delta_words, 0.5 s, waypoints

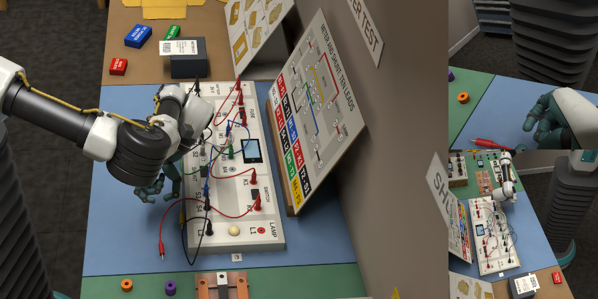R -112 1053 908, 14 80 -58, -99 12 -7, 8, tips 17 31 106, 18 63 108, 7 43 74, -10 40 66, -21 39 60. Base. Camera 1131, 2 69 72, 100 -3 0

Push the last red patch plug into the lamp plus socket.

R right 4 down 50 near 43 tipaway 3 ccw 7 tipleft 9 close 1t501499501i499500500m500500500r500500500l500500500 B500500500
